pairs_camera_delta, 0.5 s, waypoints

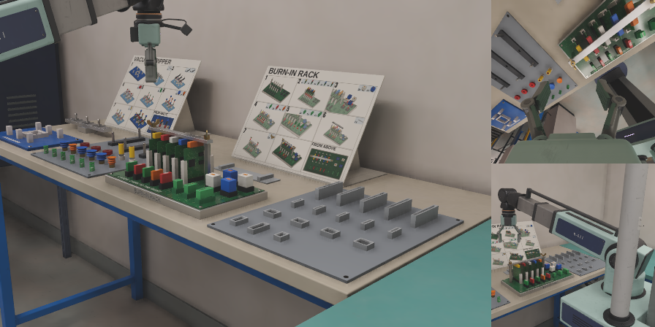R -239 -218 1413, 0 97 25, 12 25 -96, 79. Base. Camera 390, 0 -97 -25

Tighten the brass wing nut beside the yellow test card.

done
